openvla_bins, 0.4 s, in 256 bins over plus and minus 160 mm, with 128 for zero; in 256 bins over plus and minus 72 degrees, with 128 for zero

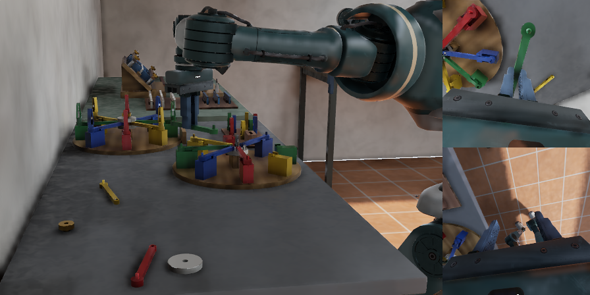R 369 -175 1722, -1 97 25, 99 -4 17, 69. L -71 -56 1298, -1 97 24, -65 18 -74, 11. Base. Camera 427, 0 -97 -24

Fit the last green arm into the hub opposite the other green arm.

128 128 128 128 128 128 160 178 114 180 128 103 122 0 128 128 128
